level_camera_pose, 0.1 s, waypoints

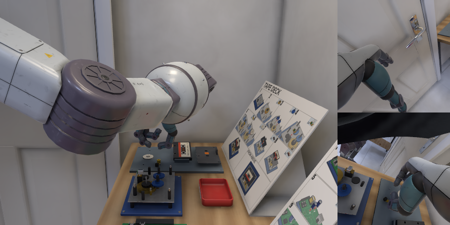R -47 339 817, -8 100 3, -96 -8 25, 8, tips 24 38 133, 26 78 135, 9 54 93. L -549 161 826, 0 100 1, -31 0 -95, 119, tips 21 13 152, 30 -130 154, 6 -130 154. Camera 1215, 0 26 96, 100 1 0
R488585454492600503404492525008t500500500i500500500m500500500 L363540457500600501469500405119t500500500i500500500m500500500

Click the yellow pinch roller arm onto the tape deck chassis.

R489588459492600501401492513008m500500499 L363540456500600502469502405119
